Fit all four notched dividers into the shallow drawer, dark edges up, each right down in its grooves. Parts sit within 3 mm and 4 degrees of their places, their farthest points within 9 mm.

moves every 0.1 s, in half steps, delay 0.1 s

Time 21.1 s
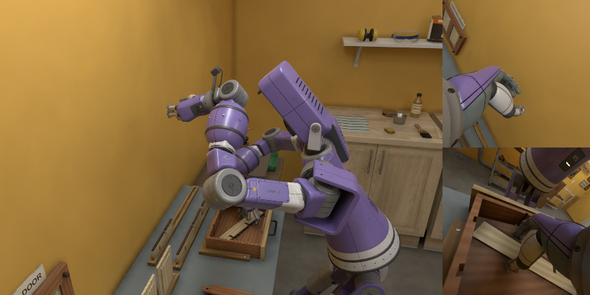C525 R526747588500600500577500436064t515507625i524586626m506586625r490540566e559676642 L462597539452520585578465552028t515475625i524432625m507432625r490460566e500628457

R500506500
hold
Rm500501501
Rt500503500i499498500m500498501
Rt500505500i500495500m500495501
Rm500495500
Rt500505500i500495500m500495500
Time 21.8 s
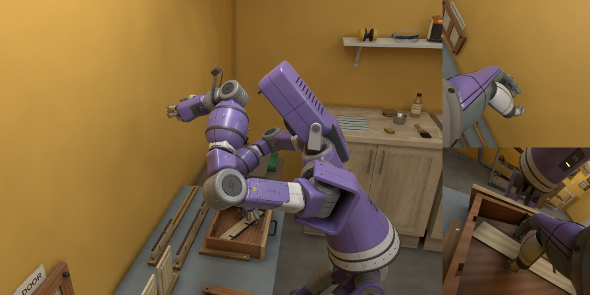C525 R526747587500600500577499436061t515508624i524583625m507585625r490540566e559676642 L462597539452521585578465553028t515475625i524432625m507432625r490460566e500628456

Rt500505500i500495500m500495500
Rm500495500
Rt500505500i500495500m500495500
Rt500505500i500495500m500495500
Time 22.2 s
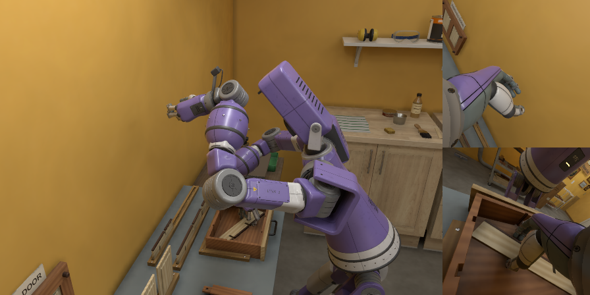C525 R526747587500600500577500436055t515511624i524581626m507580625r490540566e559676642 L462597539452520585578465553028t515475625i524432625m507432625r490460566e500628456

Rm500495500
Rt500505500i499495500m500499500
R499506503t500505500i499495500m500501500
Rt500501500i499495500
hold
Ri500494500
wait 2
Ri500494499
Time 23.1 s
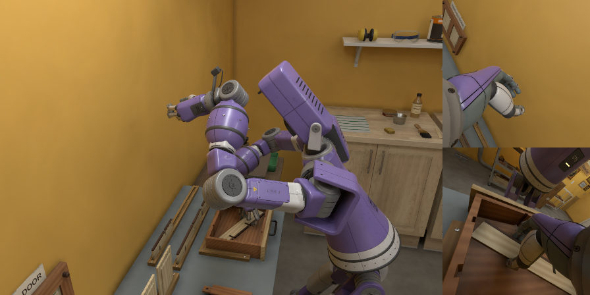C525 R526747587501600500577499436051t515512625i524578626m507578625r490540566e559676642 L462597539452520585578465552028t515475625i524432625m507432625r490460566e500628456

Ri500493499
Ri499498500
Rt500507500i499497500m500497500r500500499
Rt501512499i499494499m500495499r500500497
Rt501514499i499492499m500494499
Rr500500497
Rt501514498i499491499m499494499r500500497
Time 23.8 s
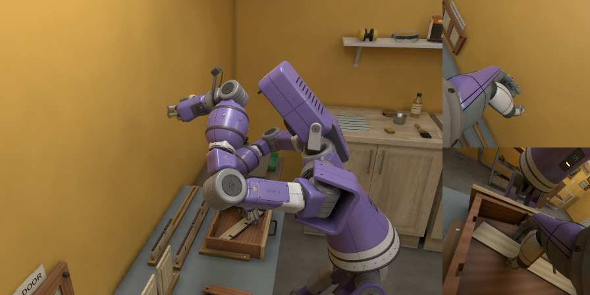C525 R526747587500600500577500436048t515514625i524577626m507577625r490540564e559676642 L462597539452520585578465553028t515475625i524432625m507432625r490460566e500628456

Rr500500497
Rr500500497
hold
R498500501r500501497
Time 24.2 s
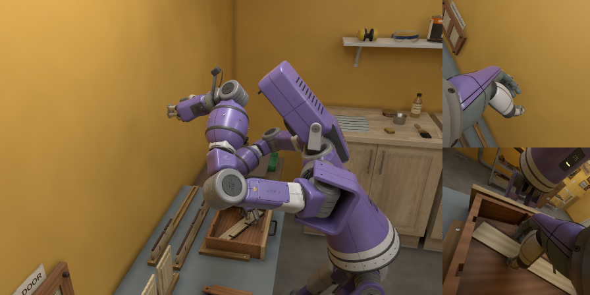C525 R526747587500600500577500436048t515514624i524577626m506577625r490540560e559676642 L462597539452520585578465553028t515475625i524432625m507432625r490460566e500628456

R498492501
R498484501
R501478502r500501499
R500466500
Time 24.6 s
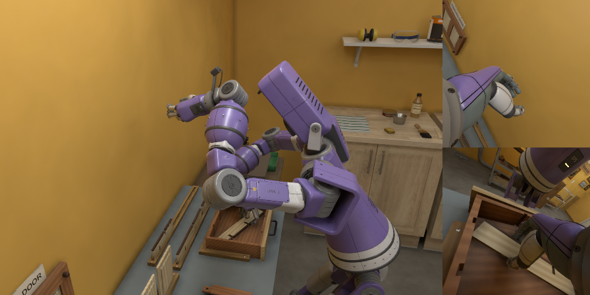C525 R526746588500600500577500436047t515514624i524576626m506576625r490541557e559675643 L462597539452521585578465553028t515475625i524432625m507432625r490460566e500628456

R500454500
R500450500t501511499i500491499m500493499r499501499
R498448501t500506499i500492499m500494499
R500450500t500506499i500494499m500494499
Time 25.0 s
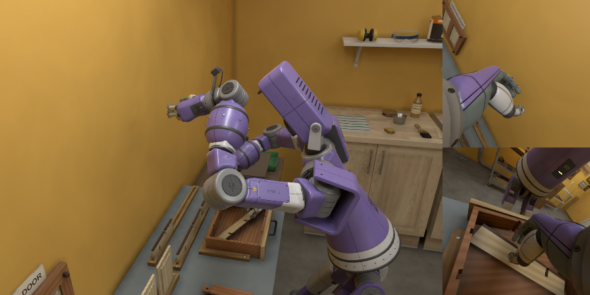C525 R526737588500600500577500436027t516528623i523568625m506570624r490542556e560672644 L462597539452520585578465552028t515475625i524432625m507432625r490460566e500628456

R500468500t499496502i500501501m501500502r501497510
Rt499497502i501499501m501499502
R500500500t499499502m500497501
R500500500t500503500i500496500m500495500
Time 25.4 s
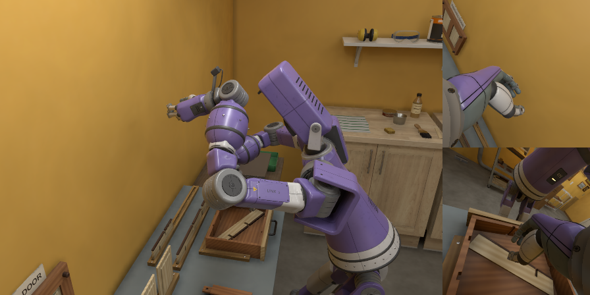C525 R526730588500600500577500436023t515528624i524565625m506567625r490540564e560669645 L462597539452520585578465552028t515475625i524432625m507432625r490460566e500628456

Rt500505500i500496500m500495500
Rt500505500i500496500m500495500
Ri500495500m500495500
Rt500504500i500495500m500495500
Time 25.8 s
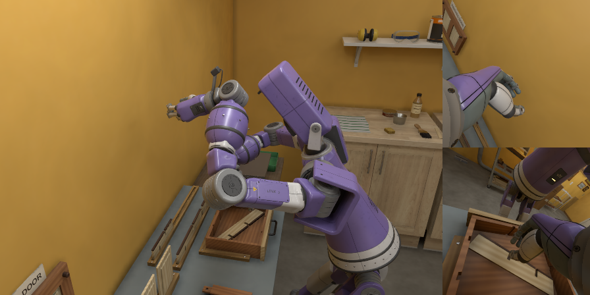C525 R526730588500600500577500436013t515533624i524560625m506560625r490540566e560669645 L462597539452521585578465553028t515475625i524432625m507432625r490460566e500628456

Rt500504500i500495500m500495500
Rt500504500i500495500m500495500
Rt500501500i500498500m500499500
R496506491503500505500t500493500i500510500m500509500
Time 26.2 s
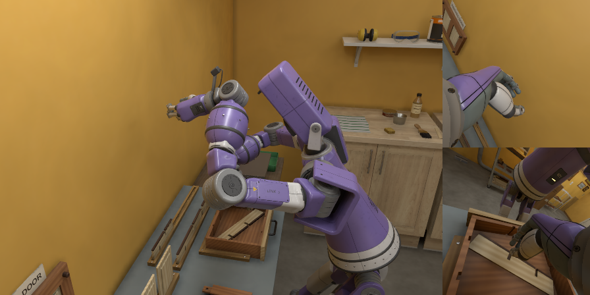C525 R526730588500600500577500436002t515537624i524554626m506554626r490540566e560669645 L462597539452521585578465553028t515475625i524432625m507432625r490460566e500628456

R490516478509502511500t500487500i500516501m500515500
R489522469512502514500t500489500i500513500
R487526466513502516500
R486526464515502516500
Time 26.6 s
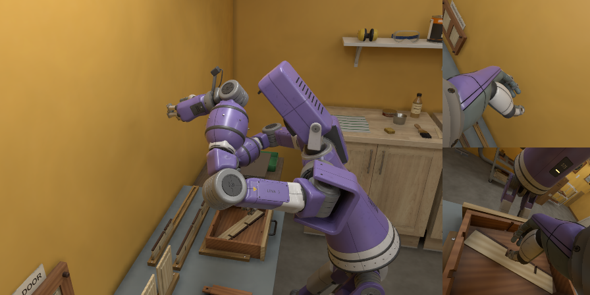C525 R524733584493600506576509435025t515527624i524567626m506567625r490540566e558671643 L462597539452521585578465553028t515475625i524432625m507432625r490460566e500628456

R486526464515502516500
R488528467513500516500
R491530475510500512500
R495530484
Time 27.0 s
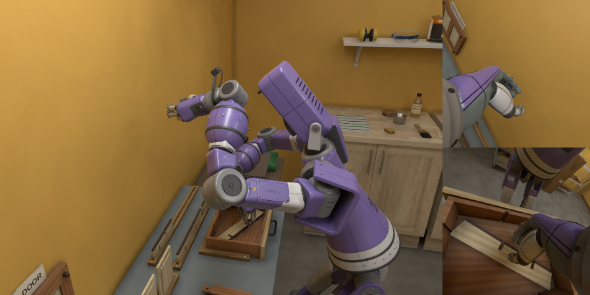C525 R521739576481597516573525436028t515525624i524568625m506568626r490540566e552674639 L462597539452521585578465553028t515475625i524432625m507432625r490460566e500628457

R496528493502500503500
R499522498
R501516502
R499510503
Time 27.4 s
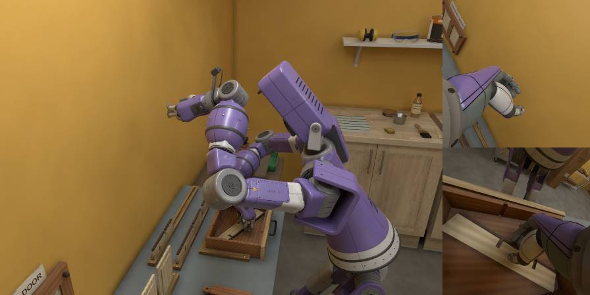C525 R520745574478596519572529437028t515525624i524568625m506568626r490540566e550677637 L462597539452521585578465553028t515475625i524432625m507432625r490460566e500628457

hold
R500502500
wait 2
R498502501
R495502503i499501500
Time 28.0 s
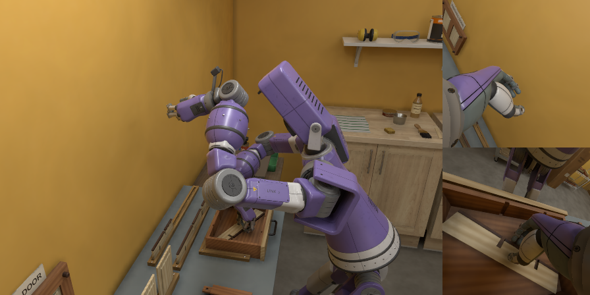C525 R520746575478596519572529437028t515525624i524568625m506568626r490540566e550678637 L462597539452521585578465553028t515475625i524432625m507432625r490460566e500628456

R493502507
R491502508
R491502508
R491500508
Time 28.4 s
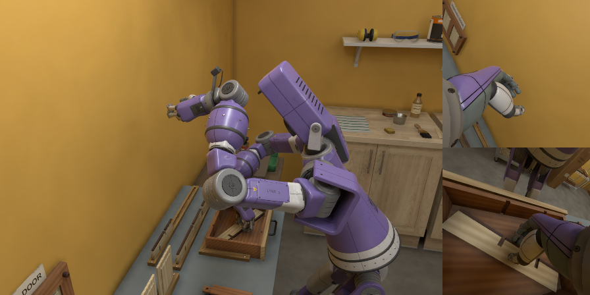C525 R519746576478596519572529437029t515525624i523569625m506569626r490540566e551677637 L462597539452521585578465553028t515475625i524432625m507432625r490460566e500628456

R493496507499500498500
R494490506496500498500i501498500
R494486506495502496500m500496499e498486504
R493484504496502493500i500496500
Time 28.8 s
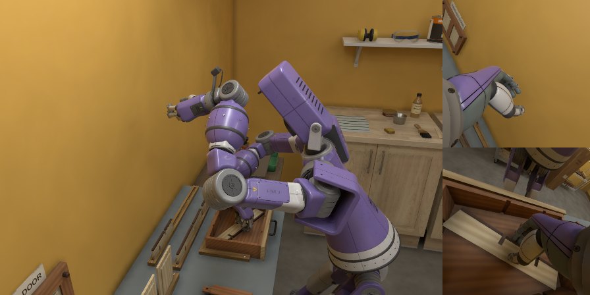C525 R518745576480596517573527437032t515525624i524571626m506571626r490540566e551677637 L462597539452521585578465553028t515475625i524432625m507432625r490460566e500628456

R492484505496500493500m500495498
R493484507494500494500i500495499
R491484508494500494500m499495498
R489484509494500494500m499495499
